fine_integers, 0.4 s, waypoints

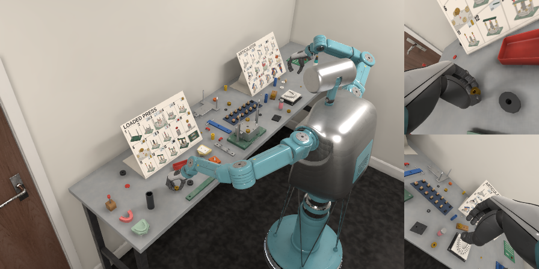R 432 -350 297, 0 0 -100, 100 0 0, 29, tips 15 25 124, 23 69 125, 7 69 125. L 504 556 16, 0 0 -100, -87 -50 0, 15, tips 16 -32 124, 24 -62 126, 6 -62 125. Base. Camera -399 1394 1388, 51 -57 -64, -75 -66 0
43168,-35027,29714,22188,22224,11,2912,1487,2464,12421,2343,6886,12506,662,6865,12538,50442,55581,1643,27164,-15695,7,1502,1556,-3203,12418,2445,-6241,12564,618,-6170,12545,0,0,0

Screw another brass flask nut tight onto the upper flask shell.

43167,-35026,29713,22188,22225,12,2901,1505,2540,12448,2341,6892,12504,660,6884,12544,50447,55579,2142,27164,-15697,9,56,1633,-4388,12047,2311,-5461,12363,618,-5470,12245,0,2,0
